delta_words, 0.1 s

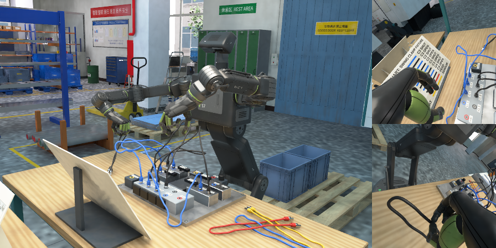R -317 472 1704, 6 100 -4, 97 -7 -21, 0, tips 17 34 107, 19 49 108, 6 45 63, -10 43 56, -22 42 51. L -25 285 1117, 0 97 23, 100 0 -1, 35, tips 15 -22 124, 23 -72 125, 7 -72 125, -10 -40 66, -22 -39 60. Base. Camera 612, 1 23 97, 100 -3 0

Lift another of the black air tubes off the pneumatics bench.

R left 1 up 39 near 19 tipnear 2 cw 3 tipright 2t501507496i502493495m500500500r500500500l501499500 L right 0 open 1t500501501i500500500m500500500r500500500l501500499 B500500500
